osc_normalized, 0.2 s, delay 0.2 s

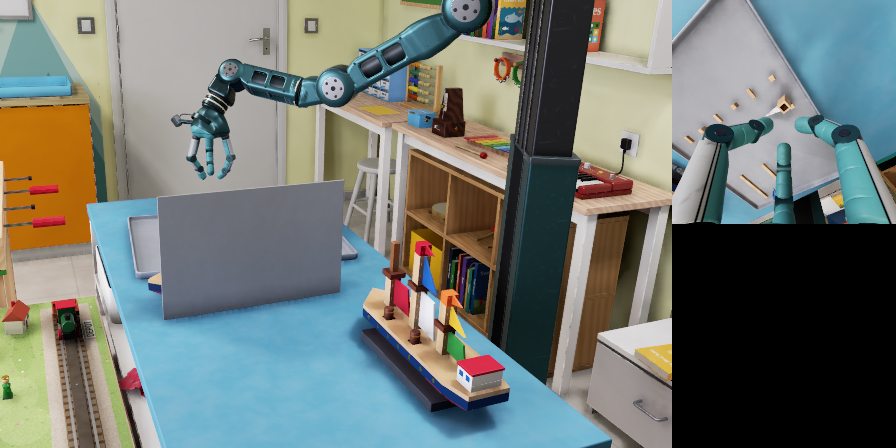R 665 -70 135, 0 0 -100, -70 -72 0, 30, tips 0 -24 152, 21 12 152, -20 12 152. Base. Camera 289 1635 624, 3 -94 -34, -100 -5 3

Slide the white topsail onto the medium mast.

[0.000, 0.000, -0.139, 0.000, 0.000, 0.000, 0.59, 0.000, 0.000, 0.000, 0.000, 0.000, 0.000, 0.000, 0.000, 0.000, 0.000, 0.000, 0.000]
